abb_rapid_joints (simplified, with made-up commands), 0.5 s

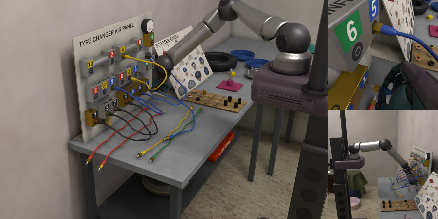R joints 30 83 46 78 66 -58 -12, 687 -98 885, 48 15 -86, -2 -98 -18, 2, tips 18 34 106, 18 57 108, 7 45 62, -10 43 56, -22 42 51. Torso joints 845. Base. Camera -173 1310 1616, 44 -78 -45, -87 -50 1
MoveAbsJ [30.0,82.5,45.5,77.7,65.6,-57.8,-12.1], v10, fine, tool0;
g_MoveTo 1.9;
Set_thumb [18.2,34.2,106.0];
Set_index [18.4,57.1,108.1];
Set_middle [6.7,45.1,62.4];
Set_ring [-10.0,43.4,55.6];
Set_little [-21.7,41.8,50.9];
Set_torso [845.3];
Set_base [0.0,0.0,0.0];

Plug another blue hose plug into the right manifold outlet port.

MoveAbsJ [28.5,83.4,46.0,74.6,67.8,-59.2,-13.2], v30, fine, tool0;
g_MoveTo 0.0;
Set_thumb [18.9,40.5,102.9];
Set_index [19.8,49.7,103.9];
Set_middle [6.8,45.1,62.3];
Set_ring [-10.4,43.0,55.6];
Set_little [-21.0,41.0,51.7];
Set_base [-0.1,0.0,0.0];
